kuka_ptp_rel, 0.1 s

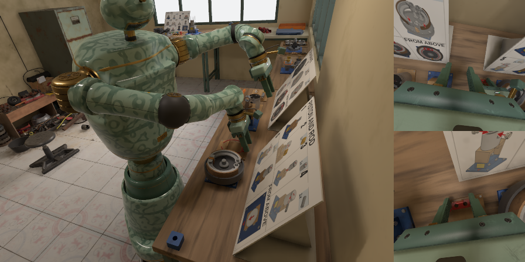R joints 95 -12 -105 78 -137 85 59, 478 142 35, 32 7 -94, 22 -97 0, 44. L joints 113 65 -93 124 -135 102 36, 499 293 205, 40 6 -92, 15 -99 -1, 37. Torso joints 265. Base. Camera 755 -541 582, -51 67 -54, 82 56 -8

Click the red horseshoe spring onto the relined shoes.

R: PTP_REL {A1 -0.05, A2 0.26, A3 -0.10, A4 0.40, A5 -0.03, A6 -0.24, A7 -0.21}
R: GRIP(3.6)
